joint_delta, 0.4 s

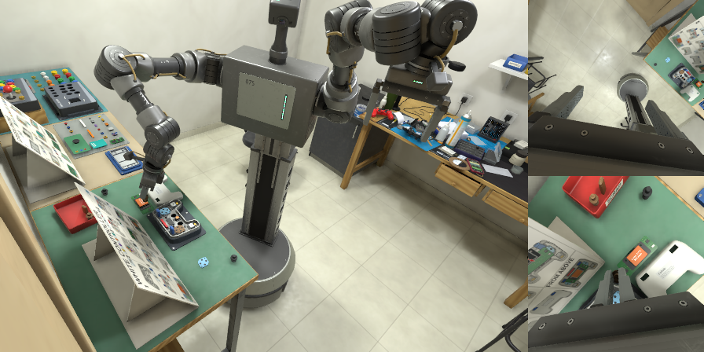R joints 105 23 -131 115 -70 -11 59, 494 -288 110, 16 -30 -94, -88 -48 0, 11. L joints 146 -6 141 60 -80 115 70, 482 410 617, 0 0 -100, 0 -100 0, 110. Torso joints 812. Camera 1126 328 914, -74 -21 -63, -37 92 12

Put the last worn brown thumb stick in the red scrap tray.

R495647498421515475280497 L500500501500499500500500
